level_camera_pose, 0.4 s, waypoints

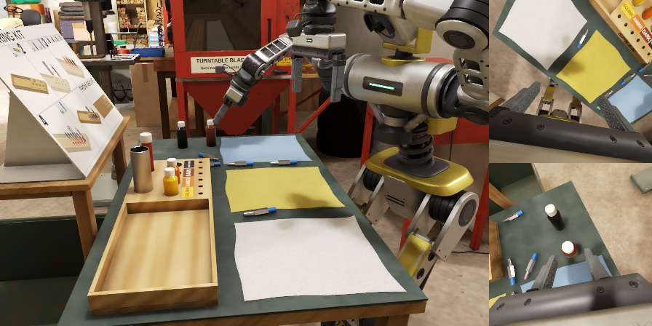R -92 353 1283, -57 82 4, 8 0 100, 52. L 151 178 852, 0 100 0, -55 0 83, 110. Base. Camera 453, 0 37 93, 100 1 0
R477588571443582504508500600052 L538544463500600500445500583110 B500500500

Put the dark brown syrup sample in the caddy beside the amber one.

R469599571
